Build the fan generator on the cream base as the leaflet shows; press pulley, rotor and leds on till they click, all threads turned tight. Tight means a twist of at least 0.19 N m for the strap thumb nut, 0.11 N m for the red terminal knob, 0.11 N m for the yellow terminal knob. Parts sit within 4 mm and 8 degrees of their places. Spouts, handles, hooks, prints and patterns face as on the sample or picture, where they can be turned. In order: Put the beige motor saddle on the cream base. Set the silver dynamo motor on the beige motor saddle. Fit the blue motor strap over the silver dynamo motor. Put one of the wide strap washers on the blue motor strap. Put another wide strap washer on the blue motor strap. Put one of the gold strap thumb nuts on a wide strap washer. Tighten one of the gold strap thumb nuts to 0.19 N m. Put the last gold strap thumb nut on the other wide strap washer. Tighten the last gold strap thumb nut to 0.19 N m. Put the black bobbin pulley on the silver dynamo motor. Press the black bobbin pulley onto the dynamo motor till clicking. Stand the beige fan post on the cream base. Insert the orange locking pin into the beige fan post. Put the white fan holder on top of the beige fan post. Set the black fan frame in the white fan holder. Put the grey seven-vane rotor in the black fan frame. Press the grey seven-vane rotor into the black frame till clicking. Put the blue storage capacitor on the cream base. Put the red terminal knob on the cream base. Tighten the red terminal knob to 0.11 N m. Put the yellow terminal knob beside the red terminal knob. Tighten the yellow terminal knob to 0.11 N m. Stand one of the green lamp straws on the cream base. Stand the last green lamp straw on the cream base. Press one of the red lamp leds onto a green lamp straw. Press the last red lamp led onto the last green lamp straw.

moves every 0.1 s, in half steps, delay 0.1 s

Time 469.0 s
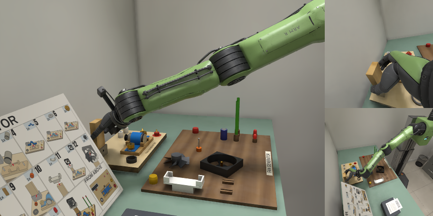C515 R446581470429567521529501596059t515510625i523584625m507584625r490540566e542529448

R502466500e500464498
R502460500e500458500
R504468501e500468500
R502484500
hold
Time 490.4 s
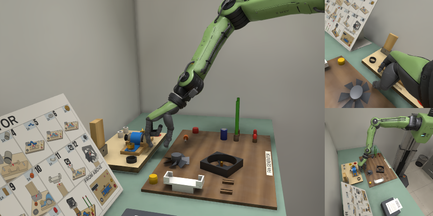C515 R492592470499595468400498497019t515523624i515571626m506543574r490541566e561495512

R512498498464492485500
R522500501464490485500
R527498506464488485500
R531490508466484485500
R533480511470482486500
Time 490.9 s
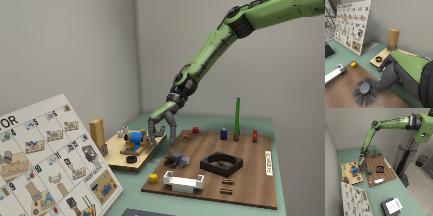C515 R498591470515579441401509486019t515523624i515571626m506543574r490541566e566502515

R531472510474480486500
R525468510480482487500
R519470507483484490500
R512480504
R506492501496496497500
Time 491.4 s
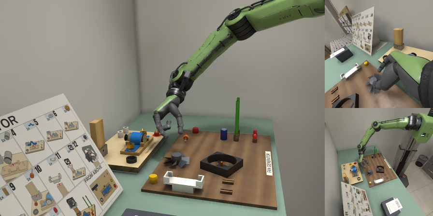C515 R504584472531566431405514471019t515523624i515571626m506543574r490541566e566503515

hold
hold
B500500499
B500500490
B500500473
R500500502 B500500454
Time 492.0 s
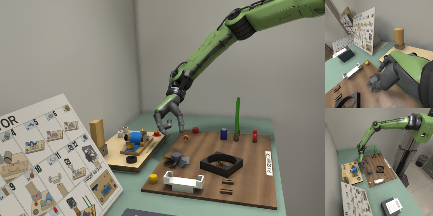C515 R505583476529566431405515473019t515523624i515571626m506543574r490541566e569503518

R501500506 B500500440
B500500435
B500500437
B500500447
B500500462
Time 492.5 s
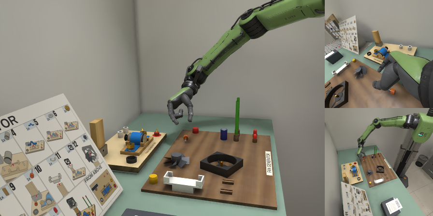C515 R517583508515566426401514493019t515523624i515571626m506543574r490541566e588503536

R499500496 B500500481
hold
R497500495
hold
R500498498
